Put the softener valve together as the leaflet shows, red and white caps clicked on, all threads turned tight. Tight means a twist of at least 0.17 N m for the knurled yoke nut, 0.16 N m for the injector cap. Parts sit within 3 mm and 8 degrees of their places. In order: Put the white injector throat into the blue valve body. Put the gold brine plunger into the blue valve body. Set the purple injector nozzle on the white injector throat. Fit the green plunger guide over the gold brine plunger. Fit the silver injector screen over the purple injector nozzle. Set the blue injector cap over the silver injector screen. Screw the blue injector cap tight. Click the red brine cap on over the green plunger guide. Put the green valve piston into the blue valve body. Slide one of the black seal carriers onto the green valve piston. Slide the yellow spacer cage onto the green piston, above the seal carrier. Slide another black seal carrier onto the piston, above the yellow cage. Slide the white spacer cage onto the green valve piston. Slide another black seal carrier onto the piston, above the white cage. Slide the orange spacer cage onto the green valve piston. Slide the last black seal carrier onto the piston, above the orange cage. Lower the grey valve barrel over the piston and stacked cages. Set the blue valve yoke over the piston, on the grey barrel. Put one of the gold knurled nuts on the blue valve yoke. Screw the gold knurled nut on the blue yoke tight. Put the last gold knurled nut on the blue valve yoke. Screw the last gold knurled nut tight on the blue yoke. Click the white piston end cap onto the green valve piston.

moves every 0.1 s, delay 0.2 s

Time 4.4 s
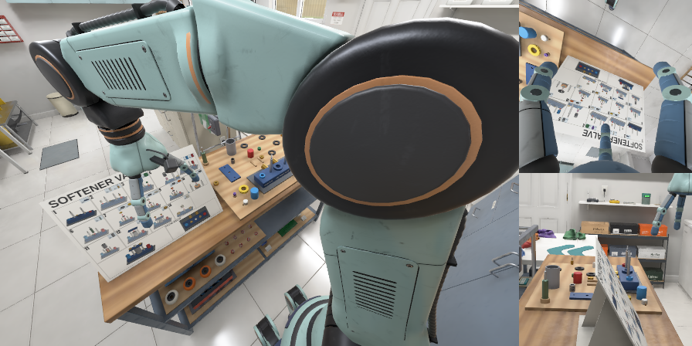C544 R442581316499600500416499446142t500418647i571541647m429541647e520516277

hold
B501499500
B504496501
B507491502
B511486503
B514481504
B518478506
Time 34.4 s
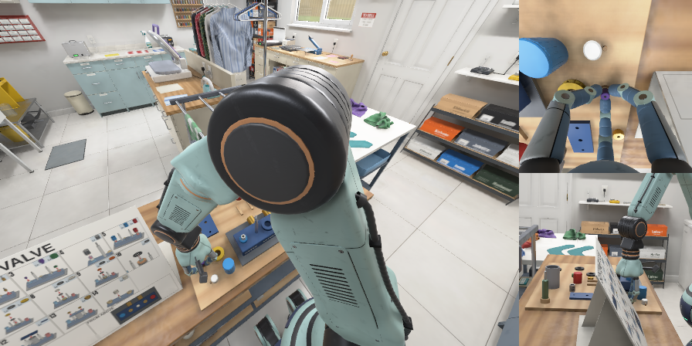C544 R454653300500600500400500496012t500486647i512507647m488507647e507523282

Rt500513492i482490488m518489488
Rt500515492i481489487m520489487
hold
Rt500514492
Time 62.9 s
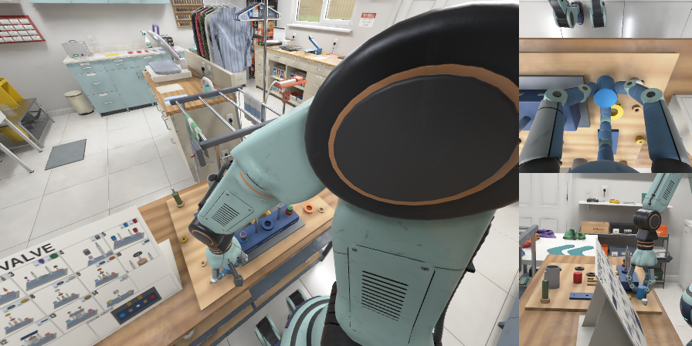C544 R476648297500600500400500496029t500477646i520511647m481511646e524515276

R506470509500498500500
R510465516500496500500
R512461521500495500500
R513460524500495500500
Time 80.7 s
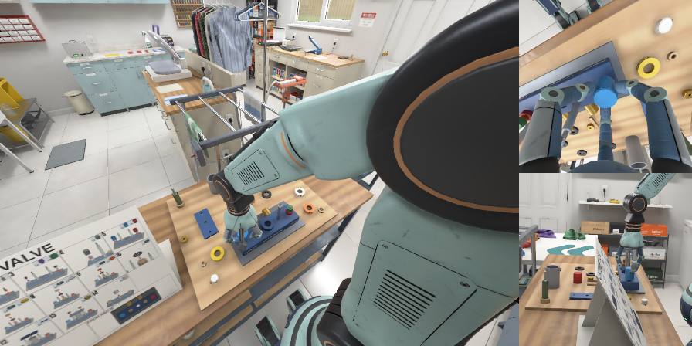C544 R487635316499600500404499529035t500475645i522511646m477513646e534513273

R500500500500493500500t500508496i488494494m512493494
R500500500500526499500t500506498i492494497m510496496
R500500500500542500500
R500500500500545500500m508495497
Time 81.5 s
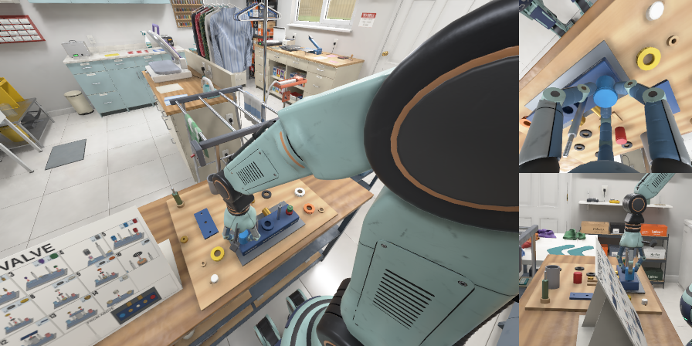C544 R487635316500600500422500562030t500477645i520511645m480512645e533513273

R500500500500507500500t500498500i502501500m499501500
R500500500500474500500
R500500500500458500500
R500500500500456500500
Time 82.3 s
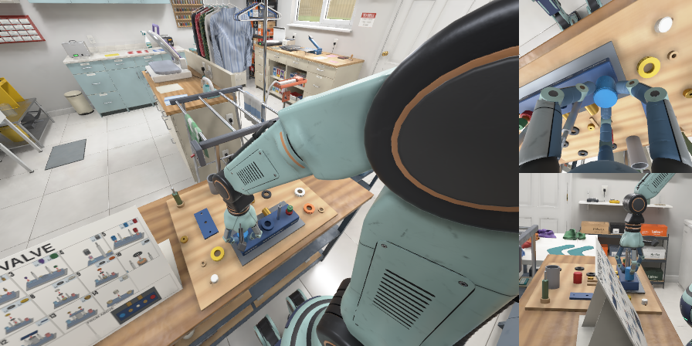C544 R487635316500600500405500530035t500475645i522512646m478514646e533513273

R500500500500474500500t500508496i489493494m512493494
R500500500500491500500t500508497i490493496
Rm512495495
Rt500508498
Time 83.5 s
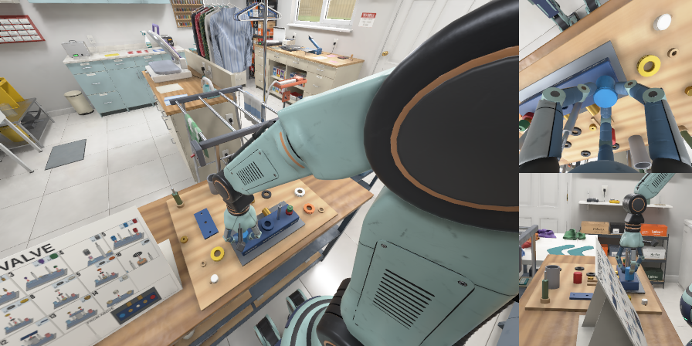C544 R487636316500600500409500541031t500477645i520511645m480512646e533513273

R500500499500539500500t500499500i501501500m499500500
R500500500500508500500t500498500i501501500m498501500
R500500500500474500500i501501500
R500500500500458500500
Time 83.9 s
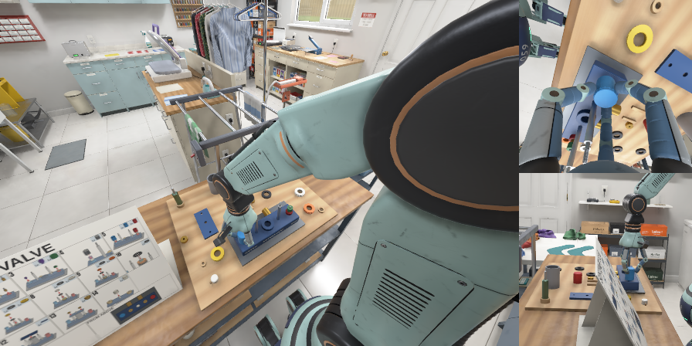C544 R487636316500600500452500588033t500476645i522512646m479514646e533513273

R500500500500455500500
R500500500500456500500
R500500500500456500500t500502501i498499501m502498501
R500500500500455500500t500501500i497499499m502498499
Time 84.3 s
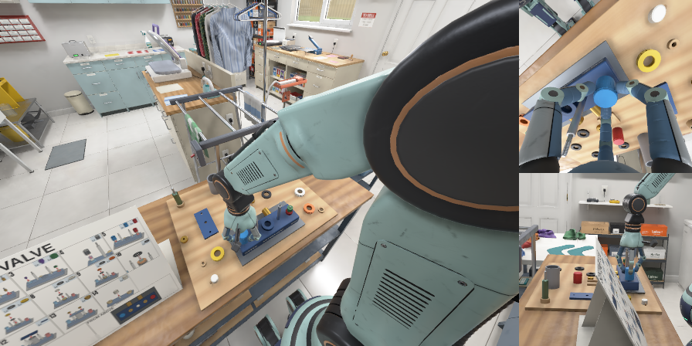C544 R487636316500600500411500545035t500474645i522512646m478514646e533513273

R500500500500461500500t500505498i492496497m507495497
R500500500500493500500t500509496i488493494m512493494
R500500500500526500500i490493495m512494495
R500500500500541500500
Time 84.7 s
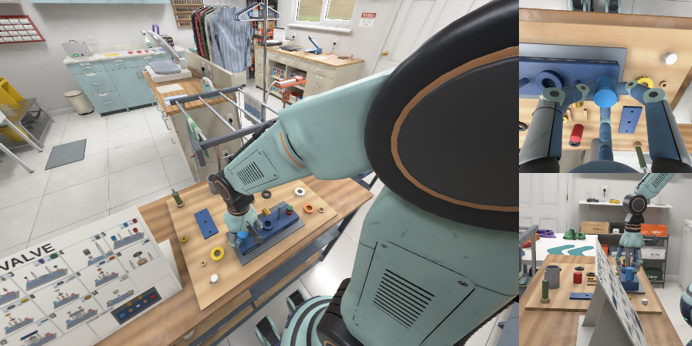C544 R487636316500600500400500491031t500476645i520512645m479512645e533513273

R500500500500544500500
R501499499500545500500m510494496
R501499499500545500500t500505498i492496497m507496497
R500500500500545500500t500502499i497498499m503498499
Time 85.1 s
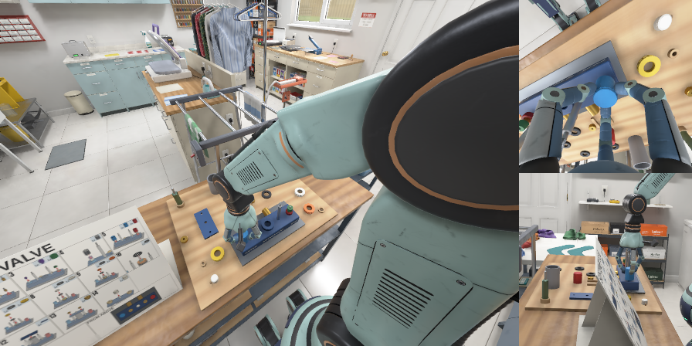C544 R487636316500600500409500541030t500477645i520511645m480512645e533513273

R500500500500538500500t500499500i501500500m499500500
R500500499500507500500t500498500
R500500499500474500500
R500500500500459500500
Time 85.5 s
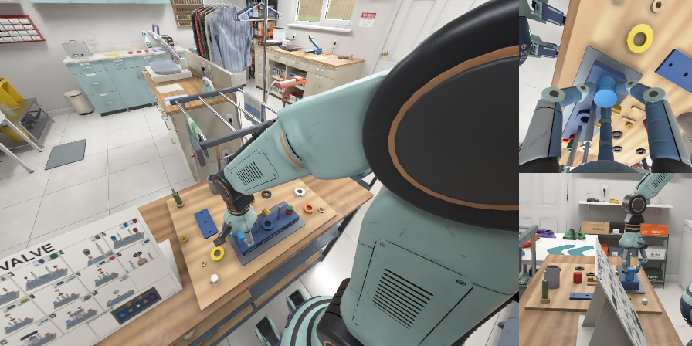C544 R487636316500600500452500588033t500476645i522512646m479513646e533513273

R500500500500456500500
R500500500500455500500t500501500
R500500500500455500500t500502502i502501501m499501501
R500500500500456500500i502502501
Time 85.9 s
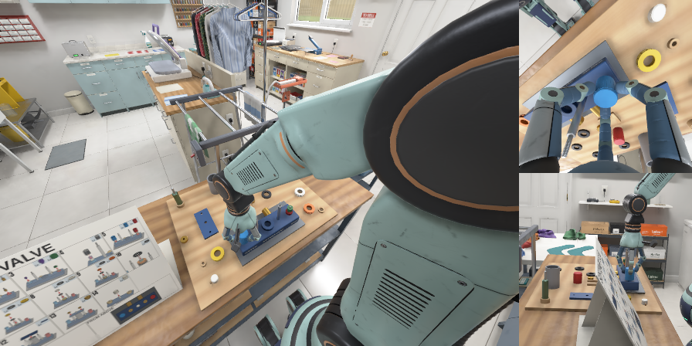C544 R487636316500600500415500553035t500475645i522512646m478512646e533513273

R500500500500462500500t500499500i498499500m502499499
R500500500500493500500t500503498i492496497m508495497
R500500500500526500500t500510496i485492494m515492494
R500500500500542500500t500508497i489494496m512493496
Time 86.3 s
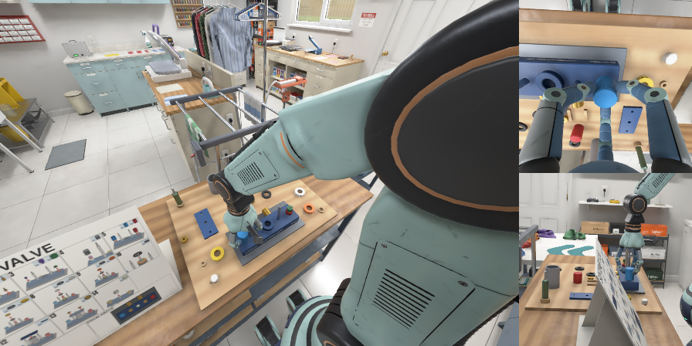C544 R487636316499600500400500491034t500475646i522512646m478513646e533513273

R500500500500544500500t500506498i491496497m509494497
R500500500500545500500i490496497
R500500500500545500500t500505498i492496497m507495497
R501500500500545500500t500502499i497499499m503498499
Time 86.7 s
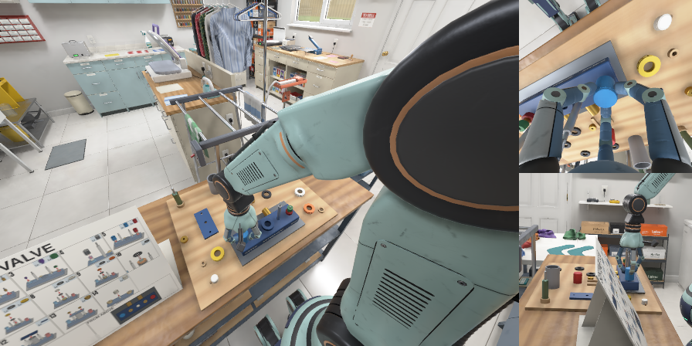C544 R487636316500600500412500548030t500477646i520511646m480512646e533513273

R501500500500538500500t500499500i501501500m499500500
R500500499500507500500t500497500i502502500m497501500
R500500499500475500500
R500500500500459500500
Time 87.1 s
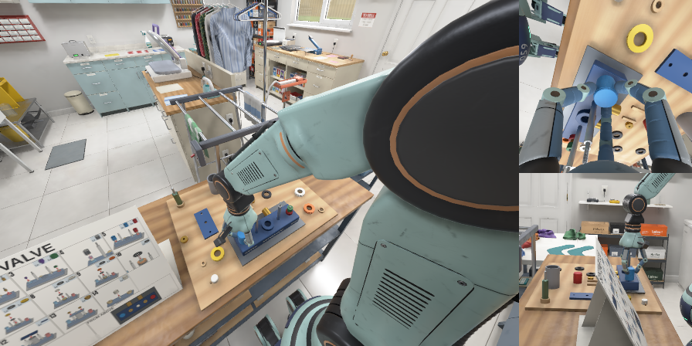C544 R487636316500600500452500588033t500476646i522511646m479513646e533513273

R500500500500455500500
R500500500500455500500
R500500500500455500500t500503501i498499501m502498501
R500500500500456500500t500502500i497498499m503498499
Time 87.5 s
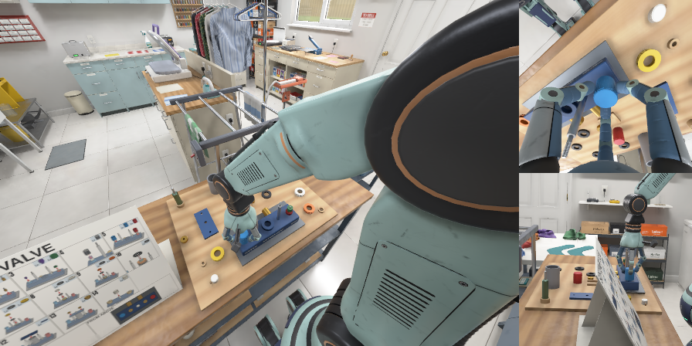C544 R487636316500600500411499545037t500473646i522513646m477514646e533513273

R500500500500459500500t500506498i491495497m509495497
R500500500500474499500t500509496i487493494m513493494
Rt500507497i491494495m511495495
R500500500500498500500i491494496
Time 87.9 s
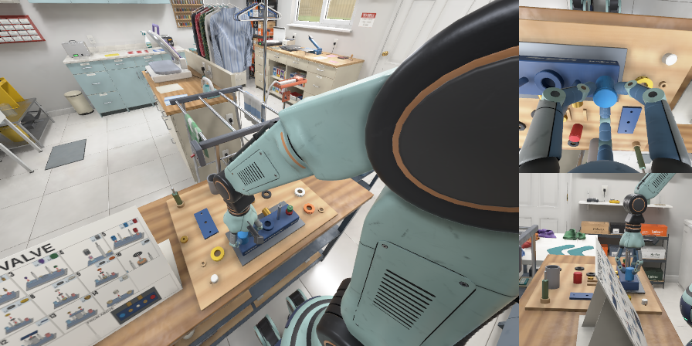C544 R487636316499600500401499485031t500476646i520512646m479511646e534513273

hold
hold
R500500500500519500500i491494496m511495496
R500500500500538500500i490493495m511495495
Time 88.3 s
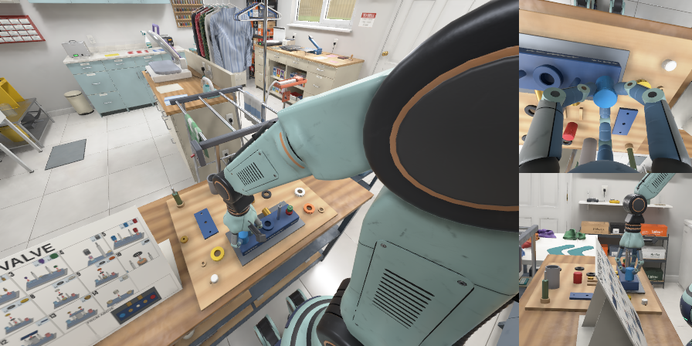C544 R487636316500600500402500481030t500477645i519511645m479511646e533513273

R500500500500544500500t500507497m511494495
R500500500500545500500
R501500500500545500500i489495495m511493495
R501499500500545500500t500505498i491496496m508495496
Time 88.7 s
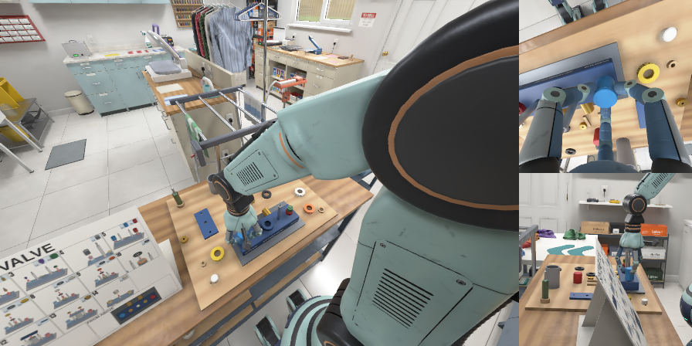C544 R487636316500600500406500533030t500477645i520510645m480512645e533513273

R500499499500544500500t500502499i497498499m503498499
R500500499500538500500t500499500i501500500m499500500
R500500500500508500500t500497500i502501500m498501500
R500500500500475500500t500498500
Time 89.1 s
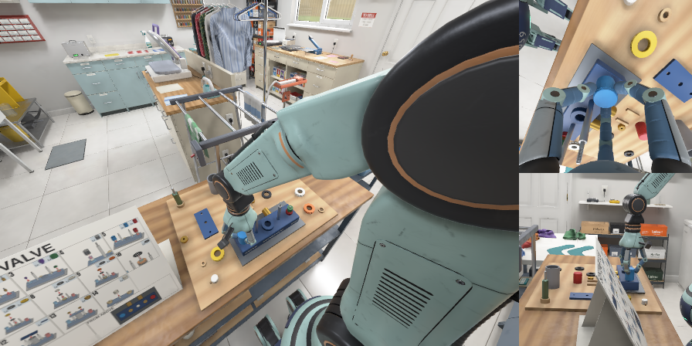C544 R487636316500600500445500584031t500476645i521511646m479513646e533513273

R500500500500458500500
R500500500500455500500
R500500500500455500500
R500500500500455500500t500502501i498500501m502498501
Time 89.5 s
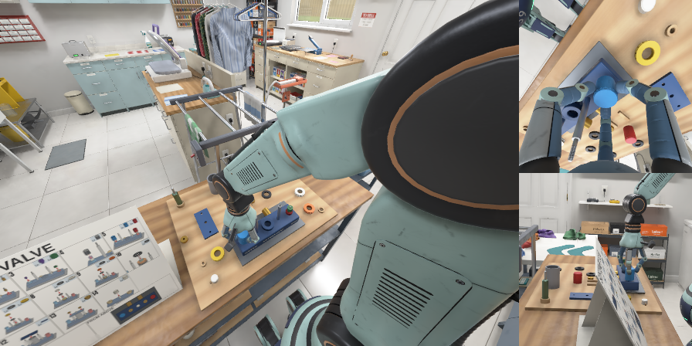C544 R487636316500600500420500560036t500474645i522512646m478513646e533513273

R500500500500455500500
R500500500500462500500t500498501i500501500m500499500
R500500500500493500500t500502499i495497498m505498498
R500500500500526500500t500506497i490494495m510495495
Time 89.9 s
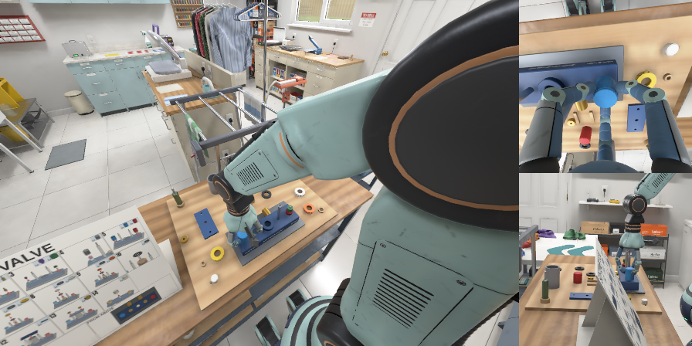C544 R487636316500600500400500498034t500475646i521512647m478512647e533513273

R500500500500541500500t500509496i488493494m512493494
R500500500500544500500t500506498i491496496m509494496
R501499500500545500500
R501499500500545500500t500504498i493497497m506495497
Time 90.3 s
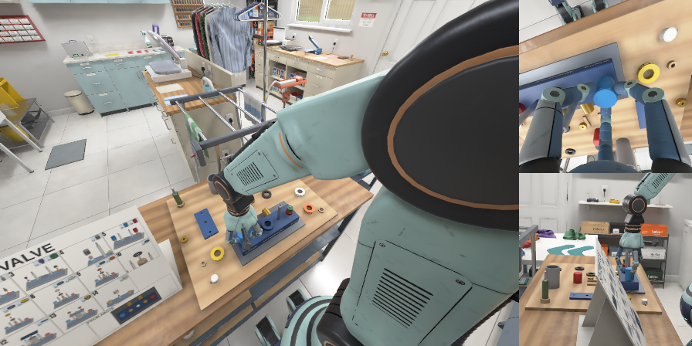C544 R487636316500600500406500533030t500477645i520510645m480512645e533513273

R500499500500544500500t500501499i497499499m502498499
R500499500500538500500t500499500i501500500m499500500
R501500500500508500500t500498500i501501500m498501500
R501500500500475500500m499500500
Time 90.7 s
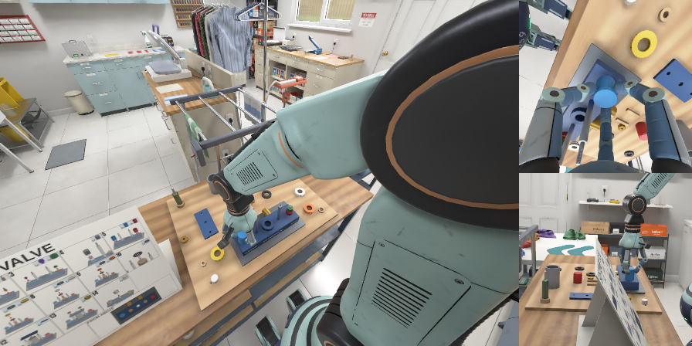C544 R487636316500600500445500584032t500476645i521511646m480513646e533513273

R500500500500458500500
R500500499500455500500t500501500
R500500499500455500500t500501500
R500500500500456500500t500502502i498499501m499500501
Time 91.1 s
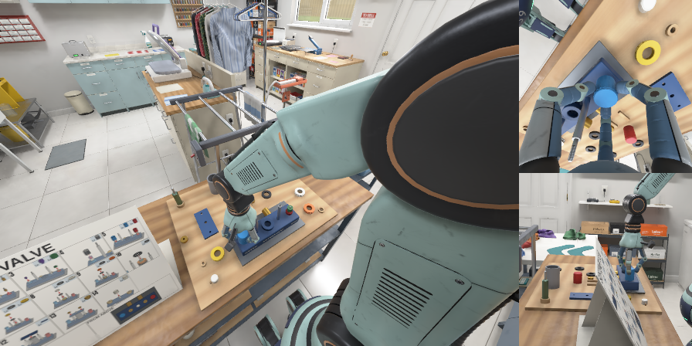C544 R487636316500600500419500559035t500474645i522512646m478513646e533513273

R500500500500455500500t500499501i499500500m501499500
R500500500500462500500t500502499i494497498m506496498
R500500500500493500500t500507497i490494495m512493495
R500500500500526500500t500508496i488493494m513493494
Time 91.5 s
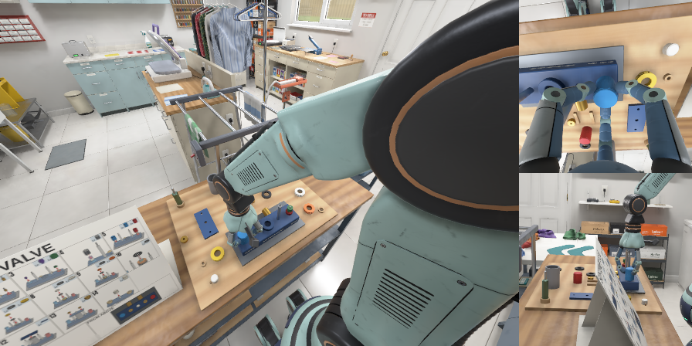C544 R487636316500600500400500498034t500475646i521512646m478513646e533513273

R500500500500541500500t500507497i489494495
R500500500500544500500m511493495
R500499500500545500500i489495495m510493495
R500499500500545500500t500505499i491496497m508495497
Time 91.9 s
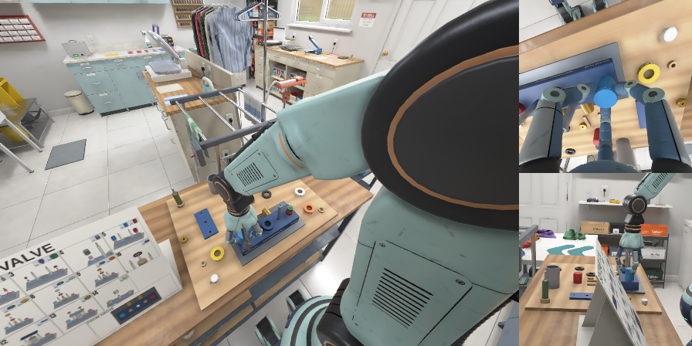C544 R487636316500600500406500533030t500477645i520511645m480512645e533513273

R500499500500545500500t500502499i497499499m503498499
R501499499500539500500t500499500i501501500m499501500
R501500500500508500500t500498500i501501500m499501500
R500500500500474500500
